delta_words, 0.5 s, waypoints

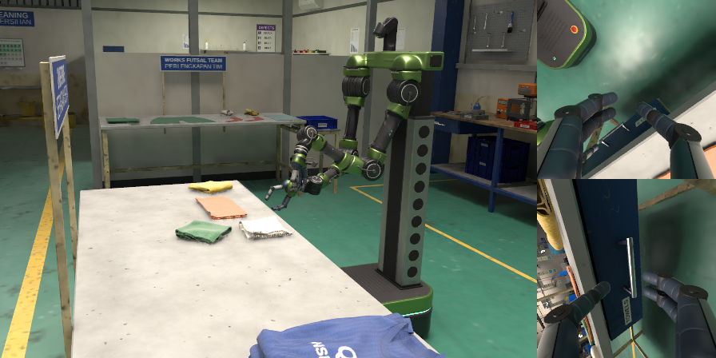R 24 687 2364, -77 57 -27, 54 82 18, 44, tips 0 -31 146, 12 30 147, -12 30 146. L 140 563 2185, 0 100 0, -51 0 -86, 26, tips 0 22 145, 12 -21 147, -12 -21 146. Base. Camera 1441, 0 23 97, 100 -1 0

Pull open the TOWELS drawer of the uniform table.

R left 59 down 59 near 29 close 1i500500500m500500500 L right 0 open 1t500500500i500500500m500499500 B500500500
